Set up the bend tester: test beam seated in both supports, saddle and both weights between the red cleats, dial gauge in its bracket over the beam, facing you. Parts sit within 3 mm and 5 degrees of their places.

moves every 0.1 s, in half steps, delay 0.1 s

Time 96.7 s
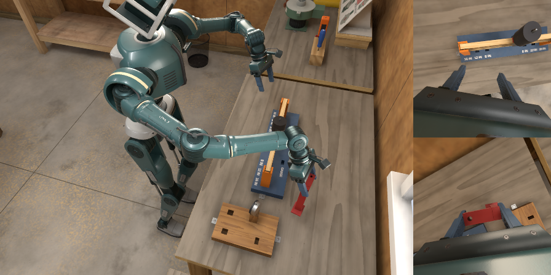C549 R578731402536592483456501410069e483683406 L556726523529593477438500422072e525696606

R515496562498442500500
R508496564500442500500
R502498565500442500500
R496496565500442500500
R490496566498444500500
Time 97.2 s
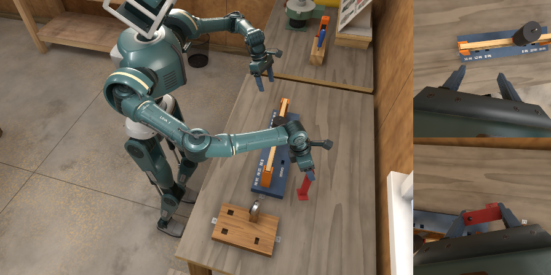C549 R580731419540592505511501401069e484685407 L556726523529593477438500422072e525696606

R485496565498444500500
R480496567500442500500
R475496566500442498500
R471498567500444498500
R470498569500444500500
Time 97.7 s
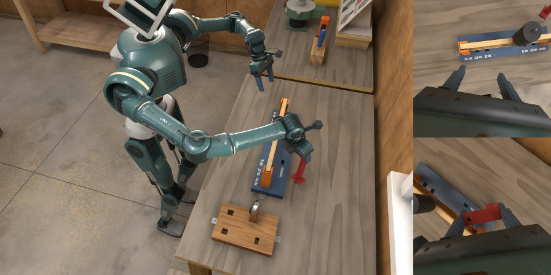C549 R575732438532592525561500421069e484687407 L556726523529593477438500422072e525696606

R466500572500444500500
R466502572500446498500
R469504565500452500500
R473506558500460500500
R479512547500470498500
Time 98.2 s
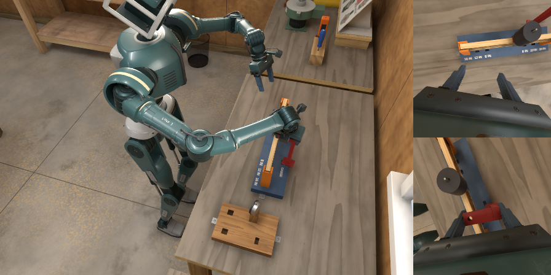C549 R566734457516592537591500459069e486690411 L556726523529593477438500422072e525696606

R485516531500478498500
R491510515500488500500
hold
hold
R500494498500500498500
hold
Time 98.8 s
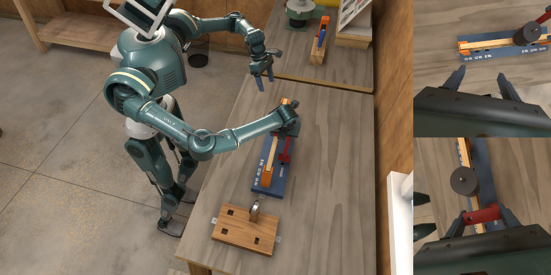C549 R564737461512592538595500468069e487691413 L556726523529593477438500422072e525696606

R500498498
R500502498498502499500
R498506499
R498506499
R500506498
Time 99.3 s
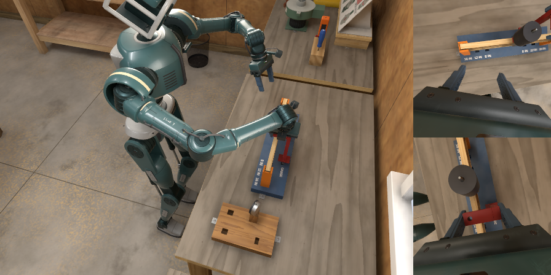C549 R564738460513592537595499468069e487692412 L556726523529593477438500422072e525696606

R500506500
R498508500
R498514500
R500518500
R502498500500500500500
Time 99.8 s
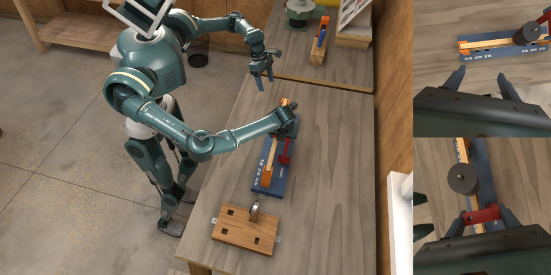C549 R564739461514592537595499468069e487693412 L556726523529593477438500422072e525696606

hold
hold
R500498498
hold
hold
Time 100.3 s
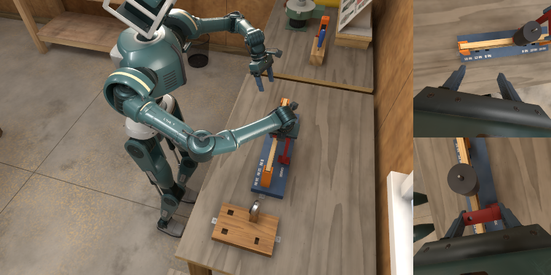C549 R564739461513592537595499468069e486693412 L556726523529593477438500422072e525696606

hold
R500496498500500500500
R500492498
R500492500
R502492501502500500500
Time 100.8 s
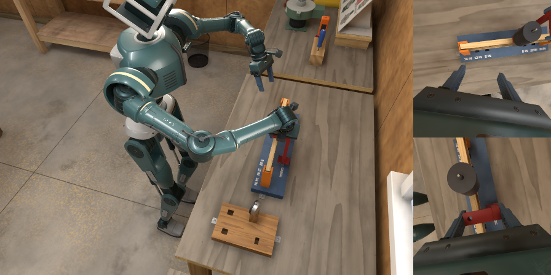C549 R564739460513592537595500468069e487692412 L556726523529593477438500422072e525696606

R500496502504498499500
R500502500
R500506498
R500508500
R500508500
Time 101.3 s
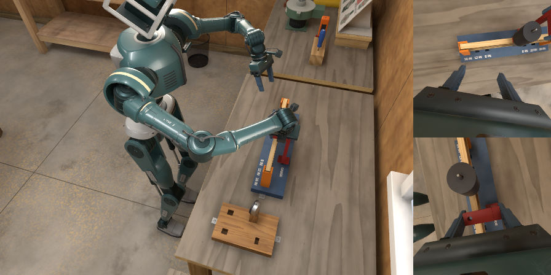C549 R564740460512591539595500469069e487694413 L556726523529593477438500422072e525696606

R500506500
R498506499
R498508499
R500508498
R500506500
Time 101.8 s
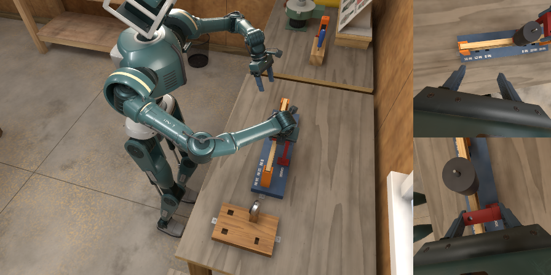C549 R564744460513591539595500469069e486695413 L556726523529593477438500422072e525696606

R498506500
R498508499
R500510498
hold
hold
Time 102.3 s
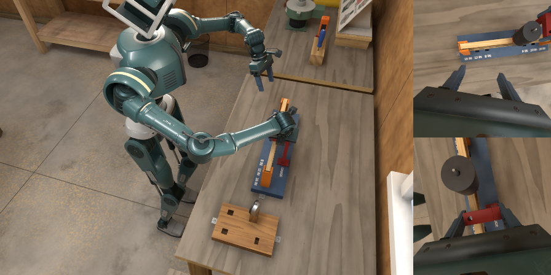C549 R564744461513591539595500469069e486695413 L556726523529593477438500422072e525696606

R501498498
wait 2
R500498500
hold
R500496498
R500496498
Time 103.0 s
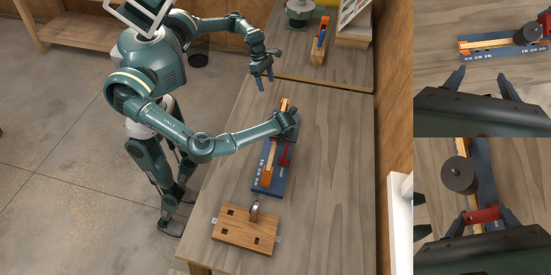C549 R564744460513591539595500469069e486695413 L556726523529593477438500422072e525696606

hold
hold
R500500500500500500513
hold
hold
hold
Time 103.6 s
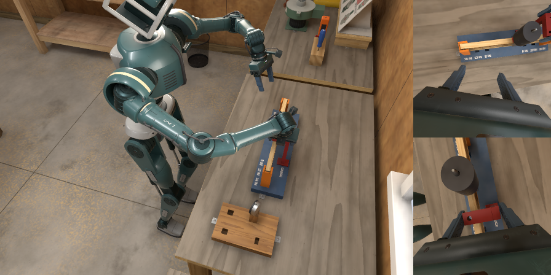C549 R564743460513591540595500469082e486695413 L556726523529593477438500422072e525696606

R500496500
R500478500
R496460493498508500500
R489448472498522500500
R479450450500536502494
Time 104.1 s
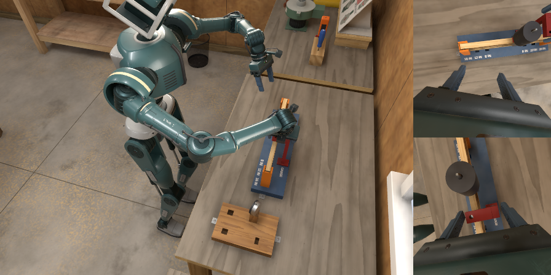C549 R563737459515591538593500464082e484692409 L556726523529593477438500422072e525696606

R470470431500548502500
R469490423498554500500
R469502425499556502500
R470504431499558502500
R471506433499558502500
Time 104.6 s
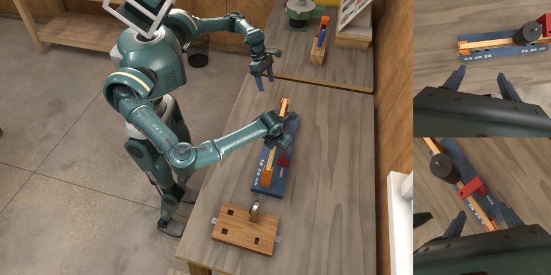C549 R555732440530592526565500424076e469689394 L556726523529593477438500422072e525696606

R471506433499558502500
R471506435499558502500
R470506435499558502500
R470506435500556502500
R469508434500556502500
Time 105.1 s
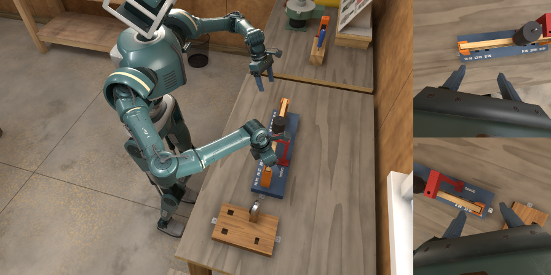C549 R547734422538592506515500401076e457688387 L556726523529593477438500422072e525696606

R469508434499558502500
R467508432499558502500
R464510429499556502500
R464514431500552502500
R468516436500546502500
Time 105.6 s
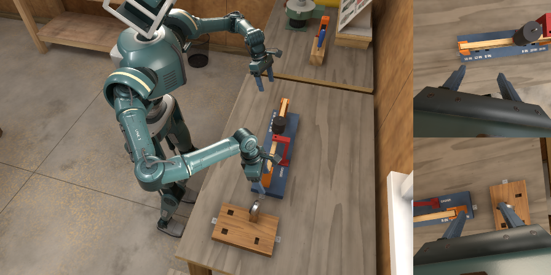C549 R538736403534593486462500408076e448688383 L556726523529593477438500422072e525696606

R471518443499538502500
R477522458498528500500e482496494
R485520475500518500500
R493510489500508500500
hold
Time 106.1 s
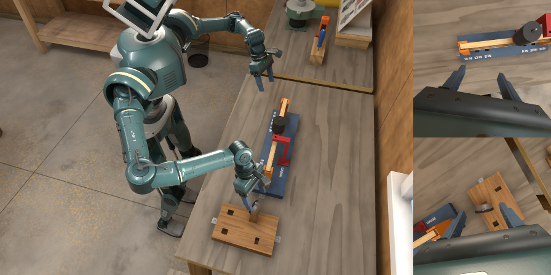C549 R532741391528593477437500422076e444688382 L556726523529593477438500422072e525696606

R500500500
hold
R502508500
R504528501
R505546503
R503552503501500498500
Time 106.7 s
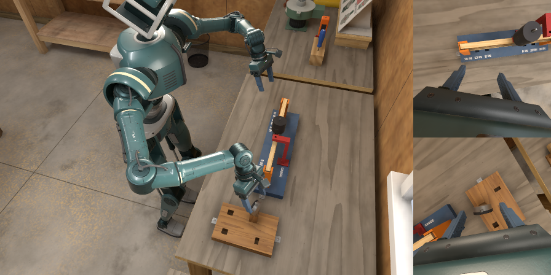C549 R532746391528593477437499422076e445690383 L556726523529593477438500422072e525696606

R500550500
R500540500
R500526500
R500512500
hold
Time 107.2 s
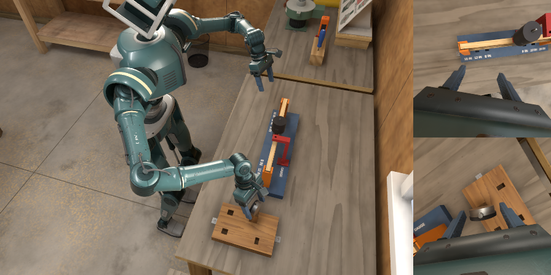C549 R533756391529593477437500422076e445694383 L556726523529593477438500422072e525696606

hold
R498500500500500500460
R500500500500500500460
R500500500500500500460
R500498500500500500460
R500498500500500500460
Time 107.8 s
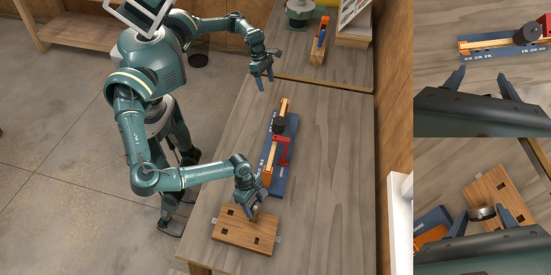C549 R533756391529593477437500422056e445694383 L556726523529593477438500422072e525696606

R500500500500500500490
R500500500500500500490
R500500500500500500490
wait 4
R500488500
R500476500
R502464500
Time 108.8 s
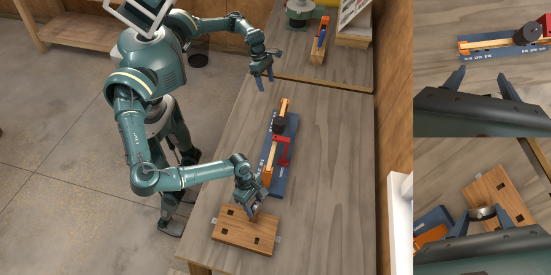C549 R532754391529593477437500422055e445693383 L556726523529593477438500422072e525696606

R500456502
R502448501
R503444503
R509446520500498500500
R516448541500494500500
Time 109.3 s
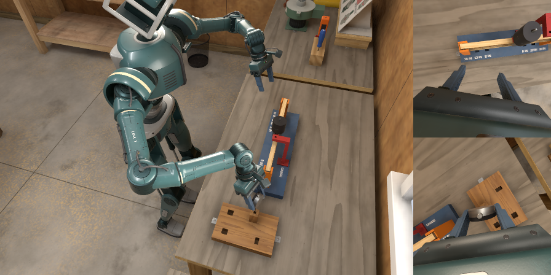C549 R533740393529593478438500422055e446689383 L556726523529593477438500422072e525696606

R526452564500490500500
R532456579500490500500e554484518
R537458590500488500500
R539460598500486500500
R540462601500484500500
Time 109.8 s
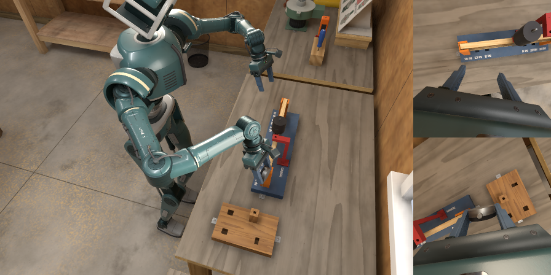C549 R542728415531593480447500415055e460685388 L556726523529593477438500422072e525696606

R540464601502482500500
R539464599502484500500
R539466599500484500500
R539466599500486500500
R536470596502486500500
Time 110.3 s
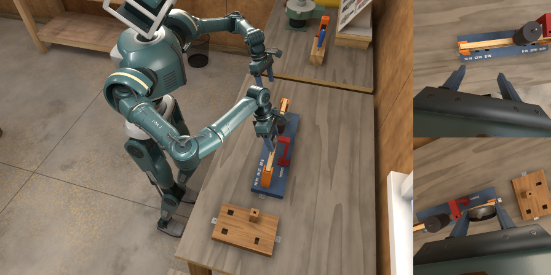C549 R553719443533593486460500408055e479682402 L556726523529593477438500422072e525696606

R531478583502488500500
R525486568500492500500
R519498551500496498500
R513508534500496498500
R506508517
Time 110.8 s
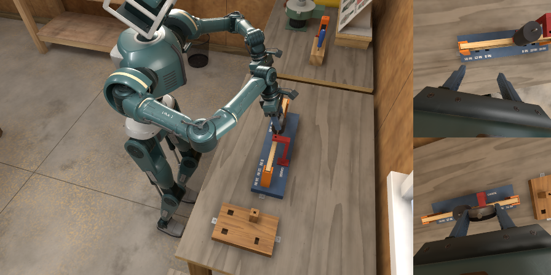C549 R559716460534593488467500405055e489680413 L556726523529593477438500422072e525696606

hold
hold
hold
R498500499
R495504497
R493506498500498500500
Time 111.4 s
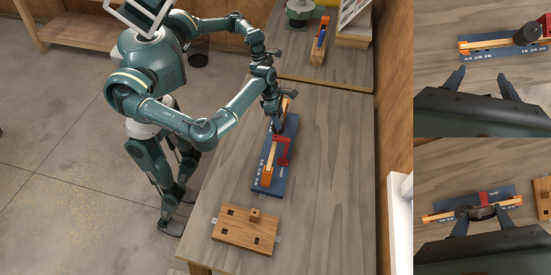C549 R559717460535593488468500405055e489681413 L556726523529593477438500422072e525696606

R493508498
R495508497
R498510499
R500510500
R500510500
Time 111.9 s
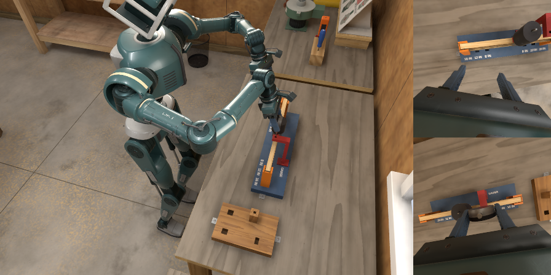C549 R558720460535593489468500405055e488682412 L556726523529593477438500422072e525696606

R500510500
R500512500
R500510500
R500510500
R498510500
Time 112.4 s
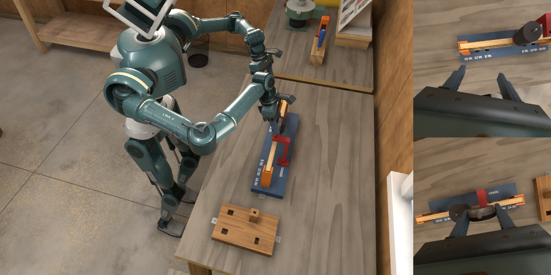C549 R558723460535593489468500405055e488684412 L556726523529593477438500422072e525696606

R498510500
R500510500
R500510500
R500510500
R500510500
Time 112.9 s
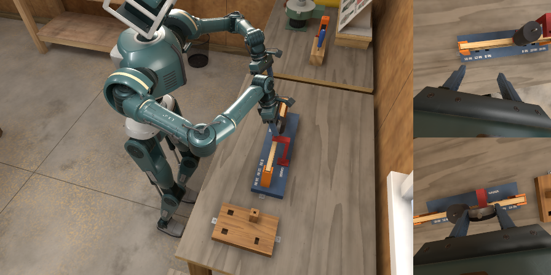C549 R558726460535593489468500405055e488685412 L556726523529593477438500422072e525696606

R500510500
R500510500
R500510500
R500510500
R498512500
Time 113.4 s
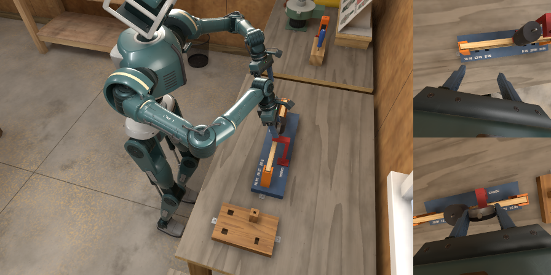C549 R558729460535593489468500405055e487687412 L556726523529593477438500422072e525696606

R498512500
R500510500
R500510500
R500508500
hold
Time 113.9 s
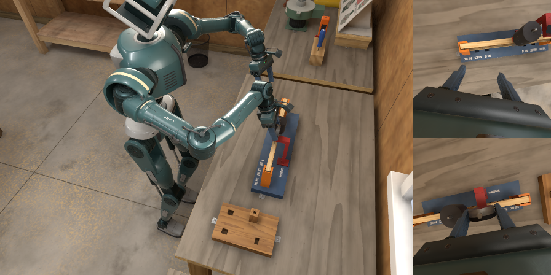C549 R558732460535593489468500405055e487688412 L556726523529593477438500422072e525696606

hold
R500500500500500500500
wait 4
R500500500500500500511
hold
hold
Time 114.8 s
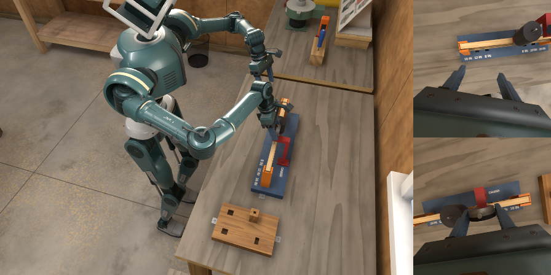C549 R558732460535593489468500405063e487688412 L556726523529593477438500422072e525696606

hold
R500490500
R500472500
R500448500
R498426500
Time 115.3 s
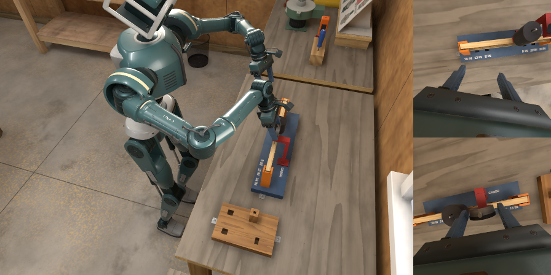C549 R558728460535593489468500405066e487685412 L556726523529593477438500422072e525696606

R477422499499500496500
R440438498498500492500
R414460495498500490514
R404478495495500489500
R408492496496500491500
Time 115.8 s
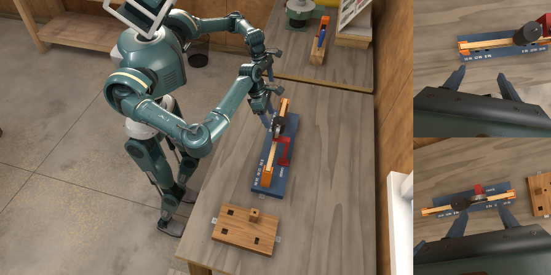C549 R544711459541590487469500405071e481679403 L556726523529593477438500422072e525696606

R423502497498500492500
R442512498499500494500
R461522499
R479520499
R492510500
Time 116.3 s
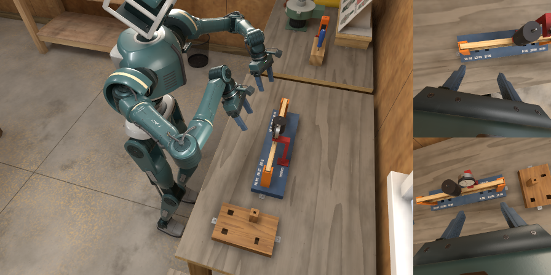C549 R527714458547587485469500405080e475681398 L556726523529593477438500422072e525696606

R498502500500500500500
hold
hold
hold
hold
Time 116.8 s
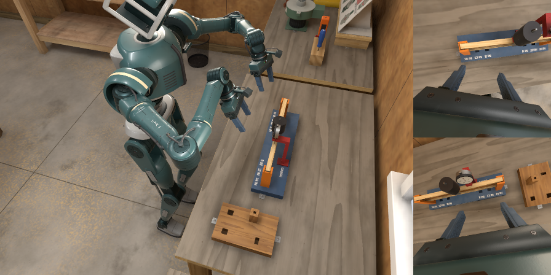C549 R526714458547587485469500405080e475682398 L556726523529593477438500422072e525696606

hold
hold
hold
hold
hold
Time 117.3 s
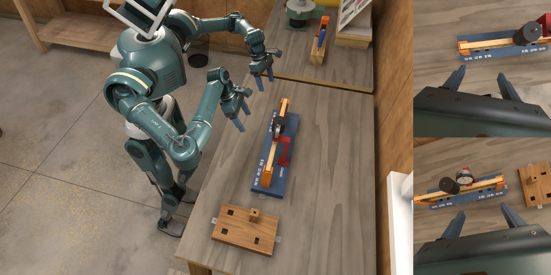C549 R526714458547587485469500405080e475682398 L556726523529593477438500422072e525696606

done
